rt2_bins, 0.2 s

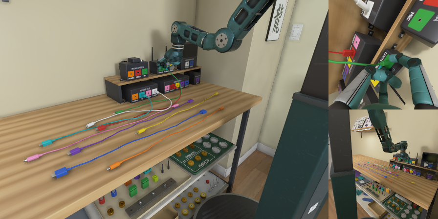R 619 152 146, 68 18 -71, 69 18 70, 35, tips 0 29 106, 21 12 152, -21 12 153. Base. Camera -311 623 370, 81 -41 -42, -45 -89 1

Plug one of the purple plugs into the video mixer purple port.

0 117 125 133 130 125 121 196 128 128 128 128 128 128 128 128 128 128 128 128
